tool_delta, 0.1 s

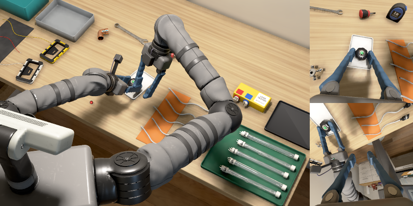R -36 1380 1064, -33 90 -26, 62 0 -78, 40. L -81 1532 1205, 47 71 53, 75 0 -66, 42. Camera 1564, 0 81 59, 100 0 0

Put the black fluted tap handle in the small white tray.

R500500500500500500500 L497499504500500500491
